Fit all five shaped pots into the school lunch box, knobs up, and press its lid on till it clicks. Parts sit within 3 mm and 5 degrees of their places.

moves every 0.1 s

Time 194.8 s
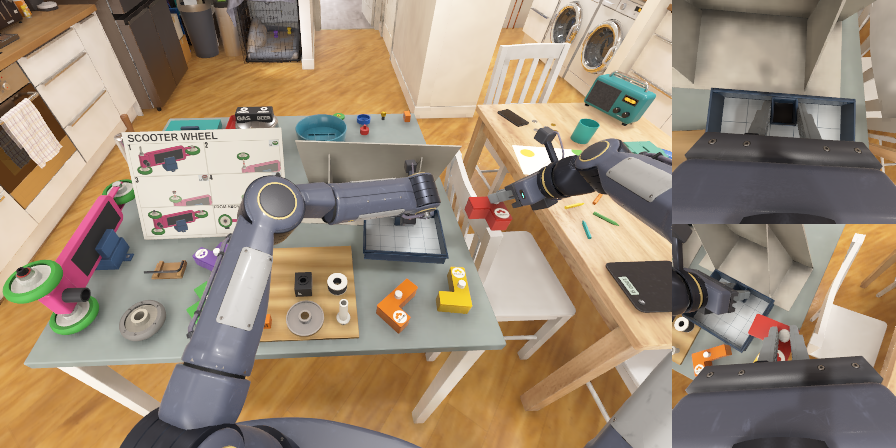C547 R593627381469578555587500549016e595555276 L547660400503583556600501492035e476592335 E513547

R498498499
hold
hold
L499508499500499499500
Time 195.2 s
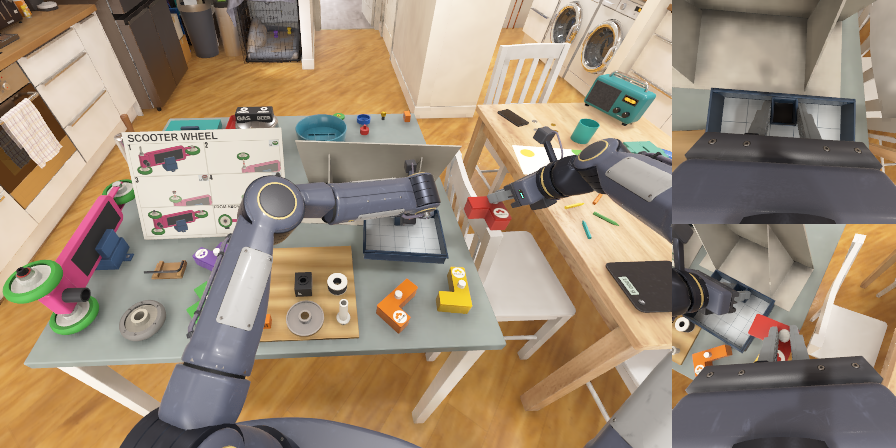C547 R593626381469578555587500549016e595555276 L547660400504583556600501492035e476592335 E513547

L499517499
L498524499
L499525500501500500500
L499525499
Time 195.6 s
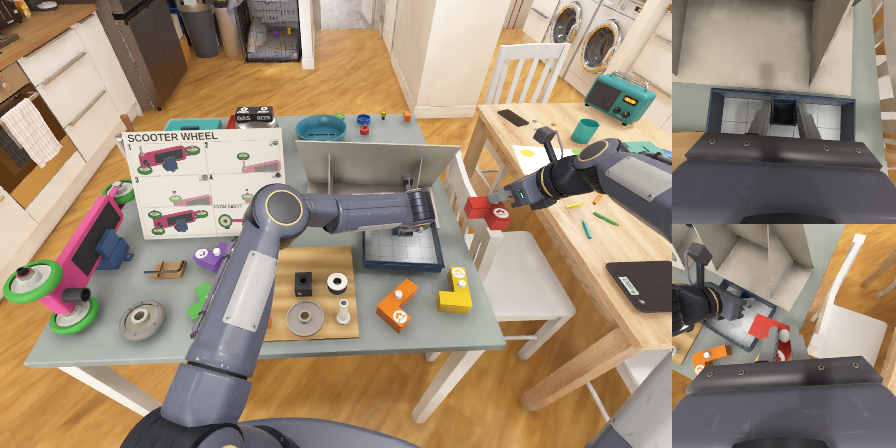C547 R593626381469578555587500549016e595555276 L547672400503582557600501493035e477597336 E513547

L499520499
L499515498
L499509499
L499504499
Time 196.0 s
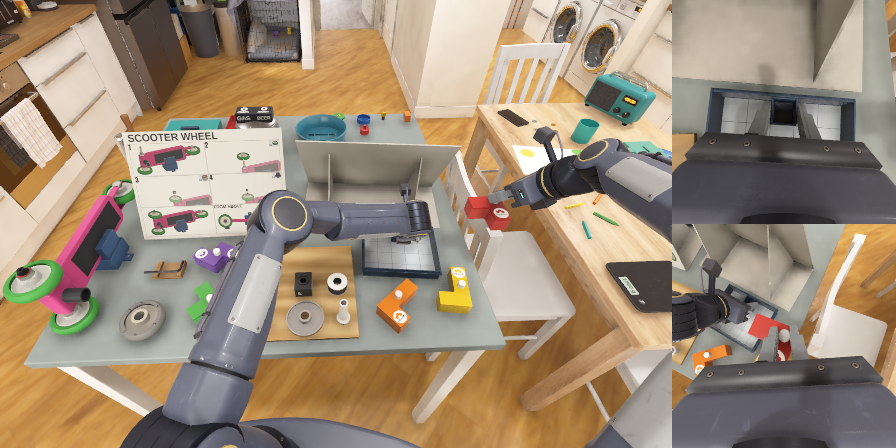C547 R593626381469578555587500549016e595555276 L547678400504582557600501493035e478601337 E513547

hold
hold
L499500499500500500516
hold
hold
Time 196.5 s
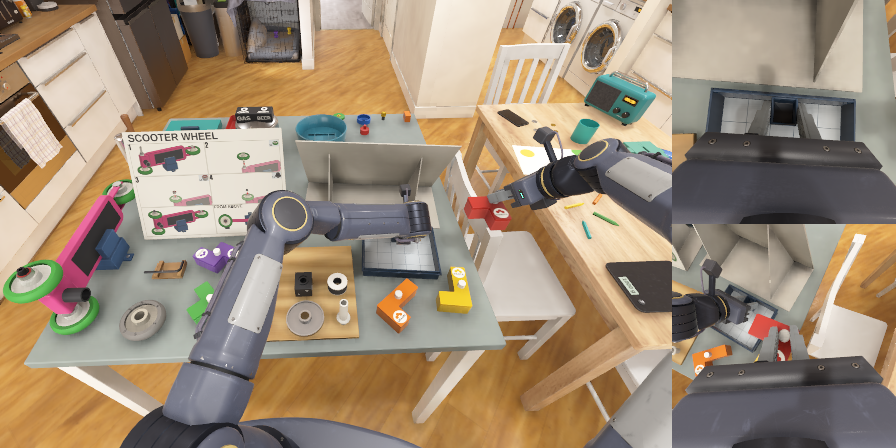C547 R593626381469578555587500549016e595555276 L547678400504582557600501493035e478601337 E513547

hold
hold
hold
hold
hold
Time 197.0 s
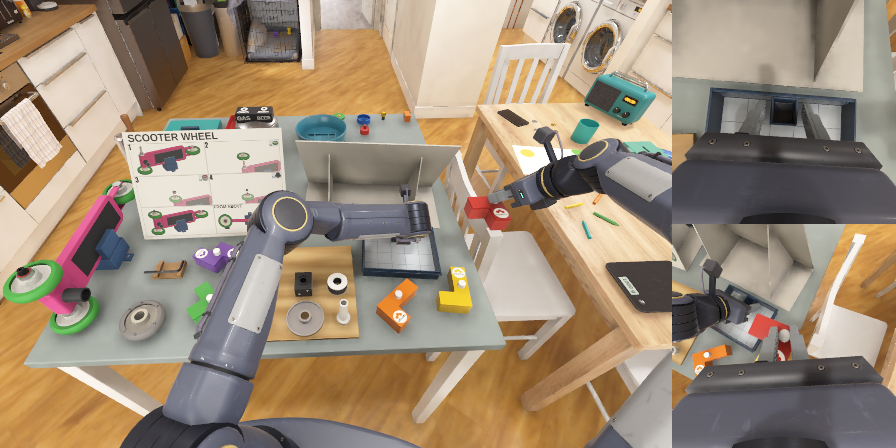C547 R593626381469578555587500549016e595555276 L547678400503582557600501493051e478601337 E513547

L499494499
L499486499
L498474498500500499486
L497463498499501499500
